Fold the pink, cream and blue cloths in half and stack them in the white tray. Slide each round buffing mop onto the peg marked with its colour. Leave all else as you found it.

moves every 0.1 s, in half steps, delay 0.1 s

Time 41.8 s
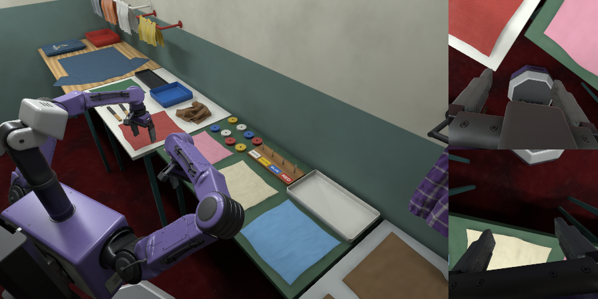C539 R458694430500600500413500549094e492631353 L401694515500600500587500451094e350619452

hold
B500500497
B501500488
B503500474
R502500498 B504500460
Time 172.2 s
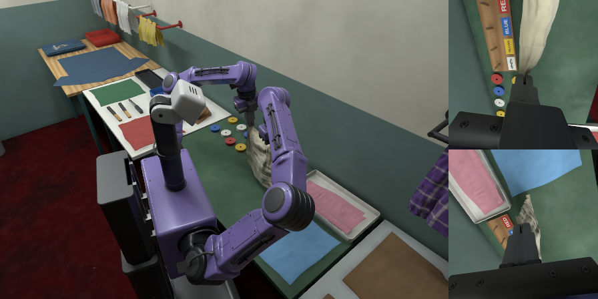C539 R539657435512599505408513464002e530622351 L520657483513599505408514464002e445631520

hold
hold
hold
hold
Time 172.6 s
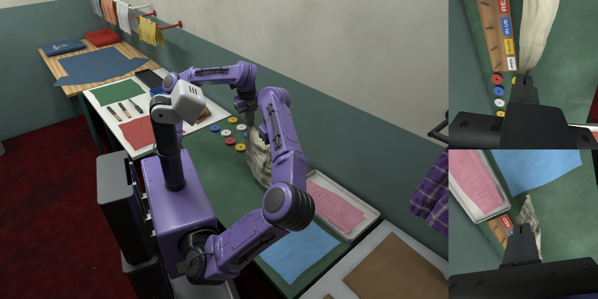C539 R539657435512599505408513464002e530622351 L520657483513599505408514464002e445631520

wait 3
R502500498 L502500498
R506498495500498498500 L504500496500498500500
R511498493 L507500491
R517498488 L513498486500496498500
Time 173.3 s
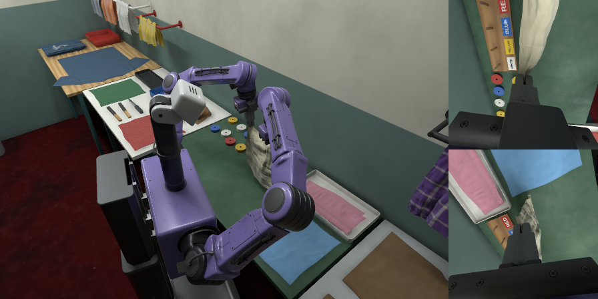C539 R539657435512599505408513464002e530622351 L520657483513599505408514464002e445631520

R522498483500498500500 L518498480
R530498478500496500500 L523496475500496498500
R537496472502494500500 L531496468500494500500
R545496469502494498500 L536496464500494500500
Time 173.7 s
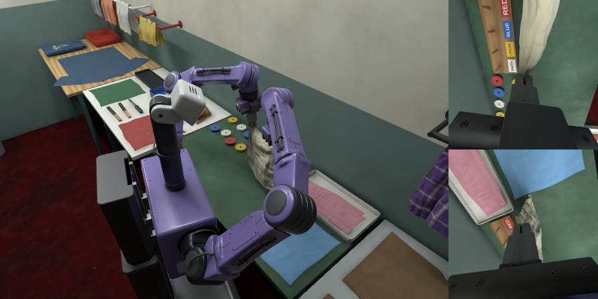C539 R542657433513599505408514463002e531623349 L523657480513599505408514463002e447629518

R552494464502494498500 L542494459500492498500
R560494459502492496500 L547494454502492496500
R569494456501490494500e522526463 L555494451503492492500
R577494453503490492500e524530461 L560494447503490492500
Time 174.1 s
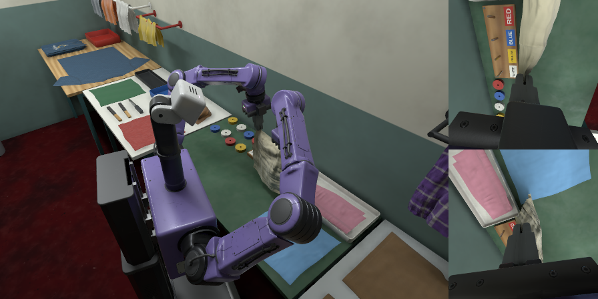C539 R549656428513599506410515460002e533625345 L528656475513599506410514459002e453626514

R585494452503490492500e526534463 L568492444503490490500
R591492453505490491500 L574492443503490492500
R596492455505490491500 L578492445505490489500e566484442
R598492459505488491500 L581492449505488491500e568488440
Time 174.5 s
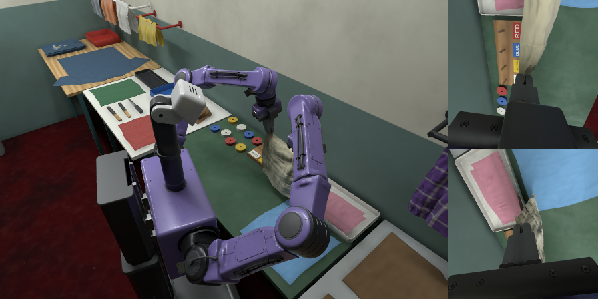C539 R562655421517598509413519455002e536629339 L538655467517598509413519455002e461622506

R600492462505488489500 L583494452505488489500
R603494466503488490500 L586494458505488489500
R606494474505488489500 L586494464505488489500
R606494480505490491500e523532511 L589494470505488489500
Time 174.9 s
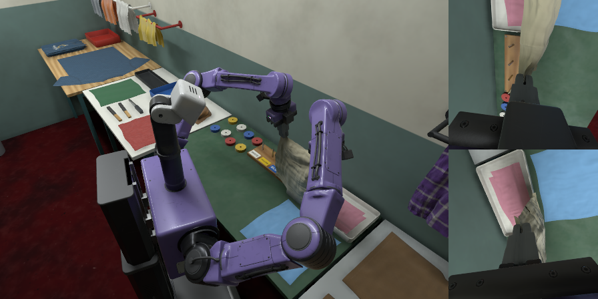C539 R575654416520597512416523451002e540634336 L549654460520597512416523451002e471620497

R607496488505490491500e523532522 L588494476505488491500
R604498492505490491500e524530532 L589496484505490491500
R601500501505490491500 L588498492505492491500
R593500505505492491500 L584500498505494491500
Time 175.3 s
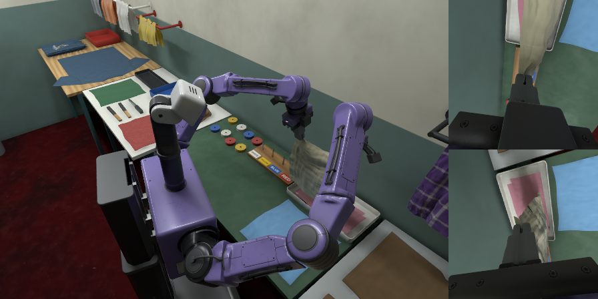C539 R593653413523596516421529446002e543639338 L564653455523596516421529446002e481621486

R586502512505496491500 L581502507505496491500
R580502515505498491500 L576504513505496491500
R572504518 L572506518505498493500
R567506521503500494500 L567506521505500493500
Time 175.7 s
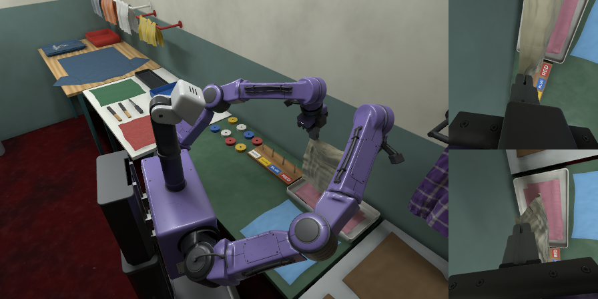C539 R607653414526595520424533444002e545641346 L577653455526595519423533445002e489625478

R559508523503500494500 L561508521503500494500
R553510524503500494500 L555510522503500494500
R547510523503500494500 L547510523
R543512523 L543512521
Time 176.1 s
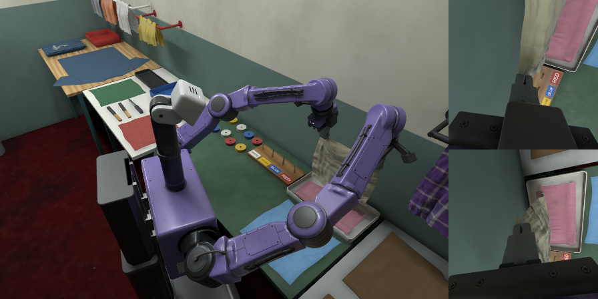C539 R616655416529593521425536445002e546642355 L586654458529593521425536445002e495631472

R537512522 L536514520
R531514521 L532514518
R526514517 L526516515
R520516514 L520516514
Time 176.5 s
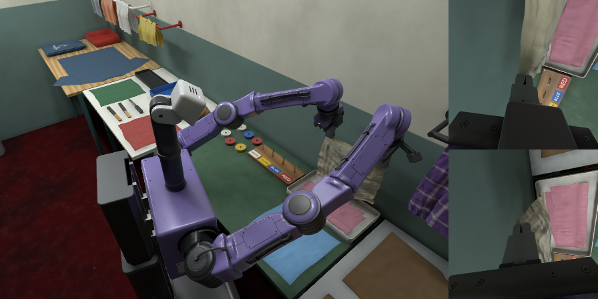C539 R623657420530593522425537445002e545643365 L593656461530593522425537445002e500637467

R515514510 L513514511
R509514507 L511512507
R506510503 L507510505
hold
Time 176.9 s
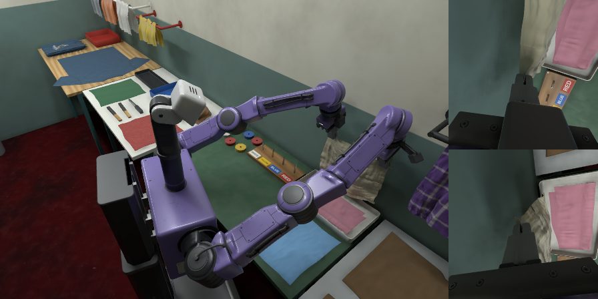C539 R625659422530593522425538445002e542645373 L595659463530593522425537445002e502640464

R502504500
hold
hold
L500500500
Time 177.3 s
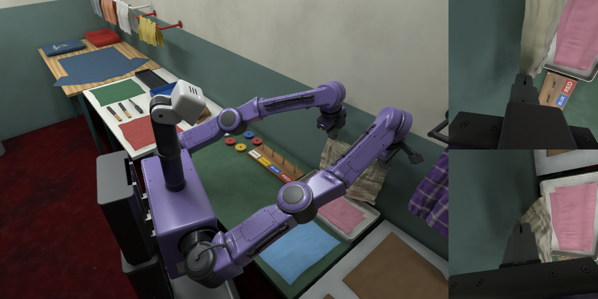C539 R626660422530593522425538445002e543645373 L596660463530593522425537445002e502641464

hold
hold
hold
hold
hold
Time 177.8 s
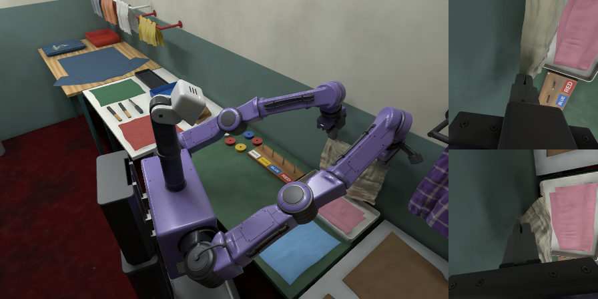C539 R626660422530593522425538445002e543645373 L596660463530593522425537445002e502641464

R498500500 L498502498
R496504496 L496504496
R491508493500500502500 L489508493
R485514490498500504500 L485512490498500502500
R478520484e525512433 L478520482498500504500e484480540
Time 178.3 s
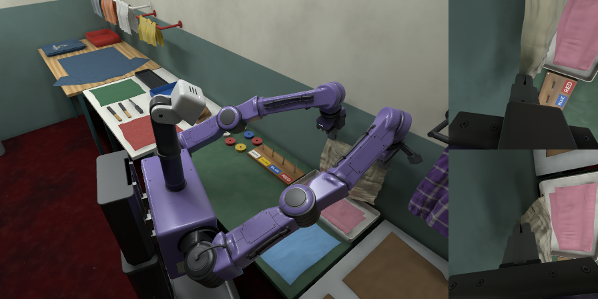C539 R625660422531593522425538445002e544645369 L595660463530593522425537445002e502639466

R471524479496500504500 L472524481497500506500
R467528476497500506500 L467530476495500507500
R463530472495500509500 L463530474493500509500
R461532472493500509500 L461532472493500509500
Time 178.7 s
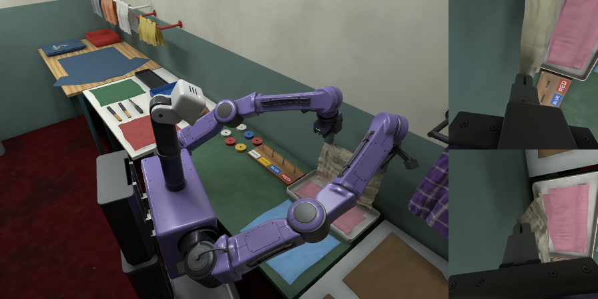C539 R622664419529594521424535445002e548647358 L592664460528594521424535445002e499636472

R459532473493500511500 L459532473493500509500
R461534472493500511500 L461534472493500511500
R461534472493500511500 L461534472493500511500
R463534472491500511500 L463534474491500511500
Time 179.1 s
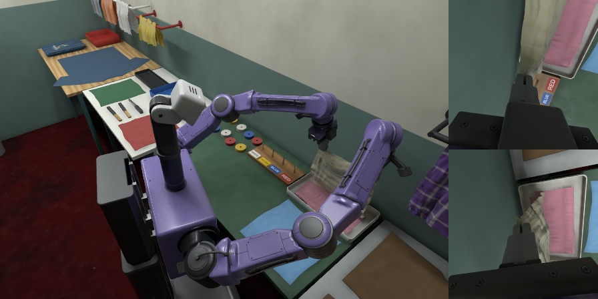C539 R617668415525595518423531444002e549648349 L587668457525595518423530444002e496633477

R463536474491498511500e504514463 L463536474491500511500
R465536474491500511500 L463538474491500511500
R465538476493500511500 L465538474491500511500
R467540474493500513500 L465540476493500511500e498506518
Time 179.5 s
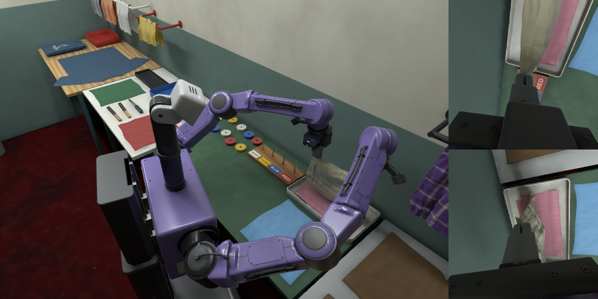C539 R610674411519597514422523443002e549650343 L580674452519597513421523443002e495632480

R467542476491500513500 L467540476493500511500
R467544478491500513500 L467542478491500511500
R469544479491500511500 L471544479491500511500
R474544481493500511500 L474542481491500511500
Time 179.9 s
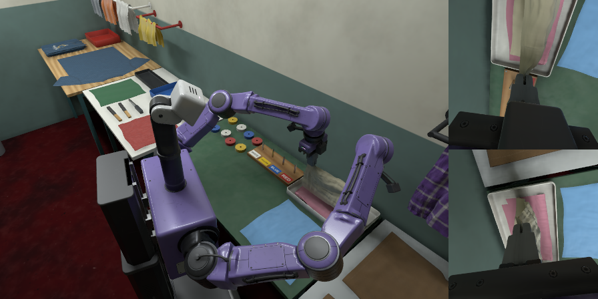C539 R605680407513599510420516442002e550652338 L575680448513599510420516442002e494633483

R476542483493500509500 L476542483493500511500
R480538486493500509500 L478538486493500509500
R483534488495500507500 L483534488495500509500
R487528489495500507500 L487528491495500507500
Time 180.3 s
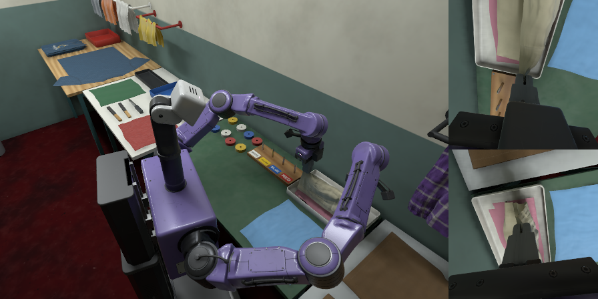C539 R601687404508600506420510442002e550653335 L572687445508600506420510441002e495634484

R489522493 L489524493
R491516495496498504500 L493518495
R496512496 L494512497498500502500
hold
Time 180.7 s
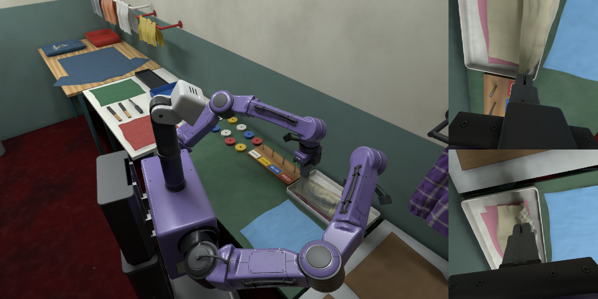C539 R600691403505600504419506441002e550654334 L570691444505600504419506441002e495635485

hold
hold
L500500500
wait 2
R500496502 L502496500
R500492504 L502492502
